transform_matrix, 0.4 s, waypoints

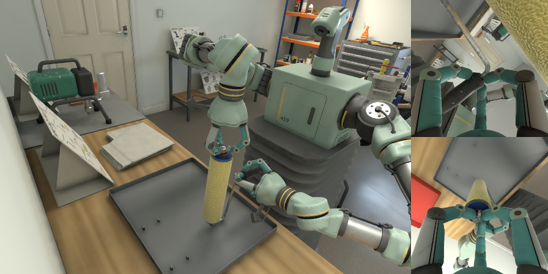R 480 26 296, 2 -3 -100, -99 -15 -1, 12, tips 0 -16 132, 10 6 131, -11 9 132. L 375 14 171, 0 -99 -12, 97 -3 25, 21, tips 0 16 127, 22 -9 132, -15 -4 130. Base. Camera 874 413 654, -57 -65 -50, -78 63 6
right matrix: 0.148 -0.989 0.020 0.480 -0.988 -0.149 -0.034 0.026 0.036 -0.014 -0.999 0.296; gripper: 0.012; thumb: 0.000 -0.016 0.132; index: 0.010 0.006 0.131; middle: -0.011 0.009 0.132
left matrix: 0.250 0.968 0.002 0.375 0.115 -0.028 -0.993 0.014 -0.961 0.248 -0.118 0.171; gripper: 0.021; thumb: 0.000 0.016 0.127; index: 0.022 -0.009 0.132; middle: -0.015 -0.004 0.130
base: 0.000 0.000 0.000

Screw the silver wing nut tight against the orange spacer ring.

right matrix: -0.795 -0.606 0.019 0.481 -0.606 0.795 -0.033 0.026 0.005 -0.037 -0.999 0.298; gripper: 0.000; thumb: 0.000 -0.003 0.123; index: -0.006 -0.003 0.117; middle: 0.005 -0.004 0.117
left matrix: 0.251 0.968 0.000 0.374 0.119 -0.031 -0.992 0.014 -0.961 0.249 -0.123 0.170; gripper: 0.006; thumb: 0.000 0.010 0.124; index: -0.001 0.001 0.115; middle: 0.001 -0.005 0.122
